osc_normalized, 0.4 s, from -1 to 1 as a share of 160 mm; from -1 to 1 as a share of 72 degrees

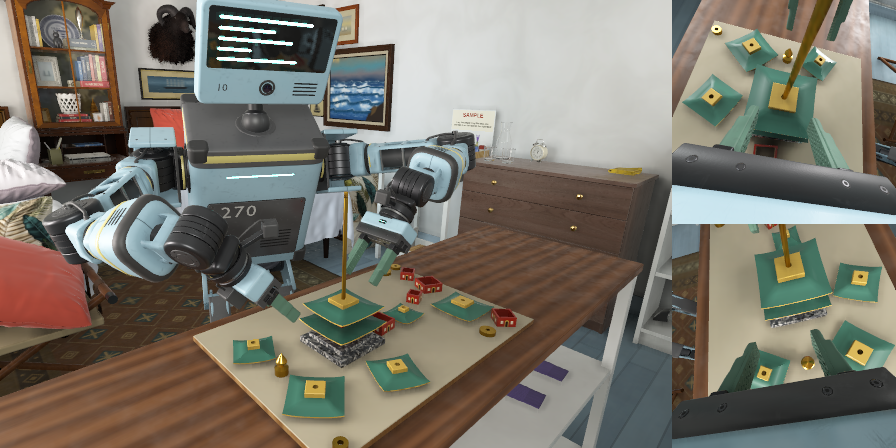R 573 -58 126, -24 62 -75, 93 36 0, 65. L 533 119 147, 23 -63 -74, -94 -34 0, 62. Base. Camera 1223 -213 477, -89 35 -29, 37 93 2

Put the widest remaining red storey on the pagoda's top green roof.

[0.000, 0.000, 0.000, 0.000, 0.000, 0.000, -0.18, -0.232, 0.450, -0.052, -0.001, -0.001, -0.083, -0.13, 0.000, 0.000, 0.000]
